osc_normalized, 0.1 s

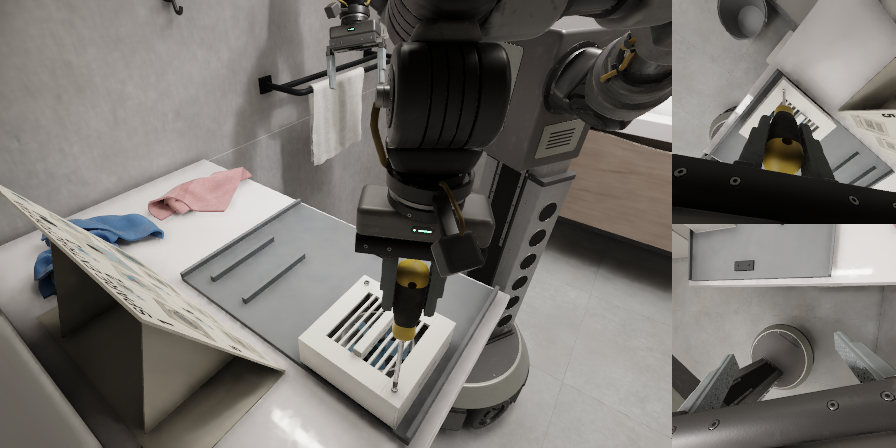R 354 -152 273, 14 41 -90, 71 -68 -20, 110. L 581 453 232, 0 0 -100, 83 -55 0, 31. Base. Camera 758 675 527, -32 -74 -59, -92 39 0

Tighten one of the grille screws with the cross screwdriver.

[0.000, 0.000, 0.000, 0.000, 0.000, 0.000, -1.00, 0.004, 0.000, 0.002, 0.000, 0.000, 0.337, 0.60, 0.000, 0.000, 0.000]
